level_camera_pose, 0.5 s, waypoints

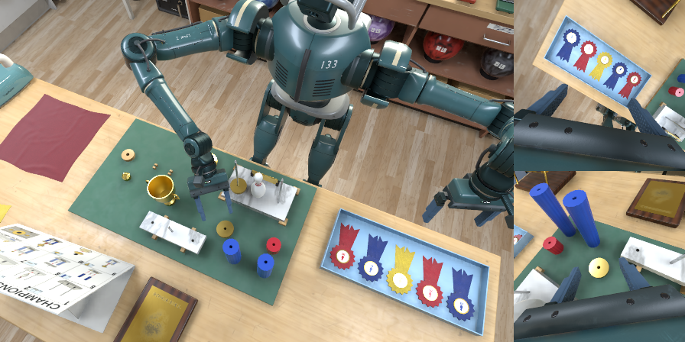R -113 879 301, 21 70 -69, -96 1 -28, 70. L 456 690 223, -2 98 -21, -100 -1 7, 110. Base. Camera 984, 1 90 45, 100 -1 0
R472720325521570431404501472070 L614672306498598479400499507110 B500500500

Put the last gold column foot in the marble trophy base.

R476727321521570431404501472070
